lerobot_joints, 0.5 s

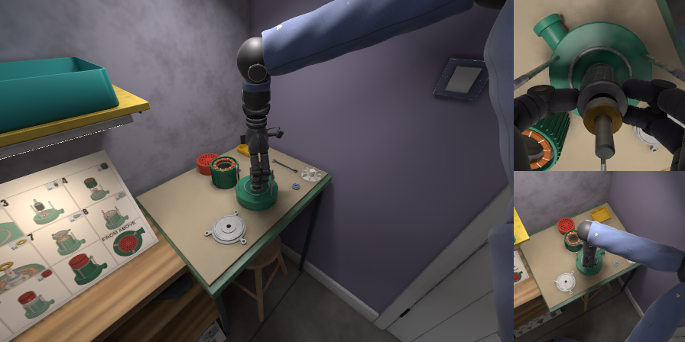R joints 129 27 -121 114 -65 26 -9, 685 -96 118, 0 0 -100, -100 -4 0, 39, tips 0 -30 159, 15 32 160, -15 32 160. Torso joints 523. Base. Head -8 36. Camera 143 -17 534, 79 -12 -60, -15 -99 0
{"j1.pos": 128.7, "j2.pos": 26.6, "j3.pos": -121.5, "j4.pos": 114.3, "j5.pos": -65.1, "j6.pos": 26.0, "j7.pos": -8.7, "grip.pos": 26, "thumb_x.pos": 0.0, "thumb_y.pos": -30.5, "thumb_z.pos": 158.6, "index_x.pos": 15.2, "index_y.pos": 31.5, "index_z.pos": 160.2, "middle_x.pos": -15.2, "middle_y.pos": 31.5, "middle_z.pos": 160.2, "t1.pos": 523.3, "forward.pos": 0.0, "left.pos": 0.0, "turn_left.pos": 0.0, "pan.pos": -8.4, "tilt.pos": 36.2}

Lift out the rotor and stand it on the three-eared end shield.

{"j1.pos": 131.9, "j2.pos": 26.6, "j3.pos": -120.3, "j4.pos": 113.4, "j5.pos": -66.9, "j6.pos": 29.9, "j7.pos": -9.6, "grip.pos": 16, "thumb_x.pos": 0.0, "thumb_y.pos": -9.6, "thumb_z.pos": 147.8, "index_x.pos": 15.2, "index_y.pos": 13.1, "index_z.pos": 152.1, "middle_x.pos": -15.2, "middle_y.pos": 12.8, "middle_z.pos": 151.9, "t1.pos": 523.3, "forward.pos": 0.0, "left.pos": 0.0, "turn_left.pos": 0.0, "pan.pos": -8.3, "tilt.pos": 36.2}
